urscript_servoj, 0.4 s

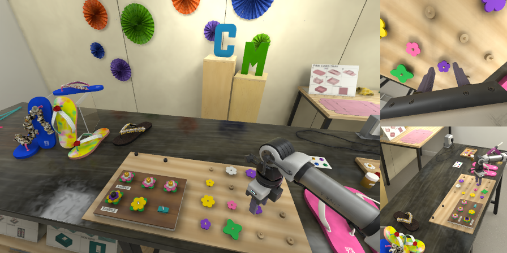R joints 70 91 -84 121 -85 95 -3, 646 -65 43, -1 0 -100, 82 -57 -1, 44. Torso joints 641. Base. Camera 254 30 555, 80 29 -53, 34 -94 0
servoj([1.2147, 1.5906, -1.4579, 2.1134, -1.4898, 1.6622, -0.0588])
rq_move(153)
set_torso([0.641])
set_base([0.000, 0.000, 0.0000])

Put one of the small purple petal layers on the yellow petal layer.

servoj([1.2154, 1.5777, -1.4824, 2.1160, -1.5140, 1.6480, -0.0589])
rq_move(197)
set_base([0.000, 0.000, -0.0001])
